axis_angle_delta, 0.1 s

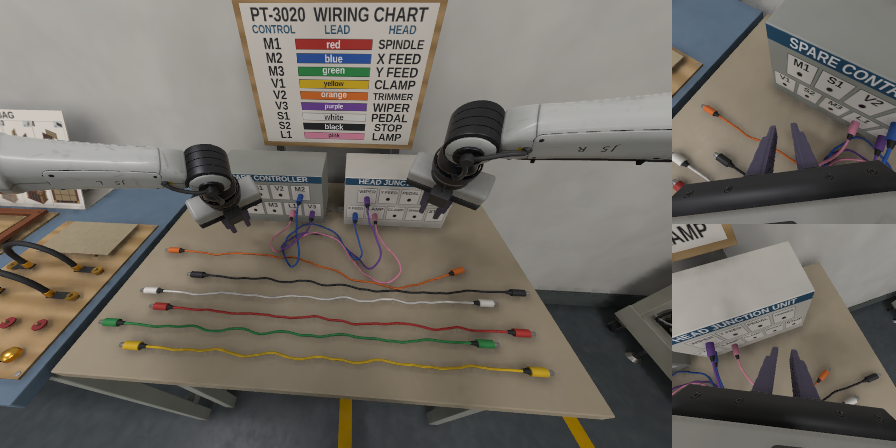R 564 -196 146, 46 -16 -87, -47 -88 -9, 22. L 558 279 80, 42 23 -88, 61 -79 8, 26. Base. Head 3 44. Camera 152 4 488, 72 4 -69, 5 -100 0

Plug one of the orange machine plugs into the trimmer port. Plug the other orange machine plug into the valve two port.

right position: -0.9 -3.4 1.4; rotation: -0.15 0.10 -0.98 7.3; gripper: 2.6
left position: -0.9 3.4 -0.2; rotation: 0.09 0.08 0.99 9.5
base: 0.0 0.0 0.0
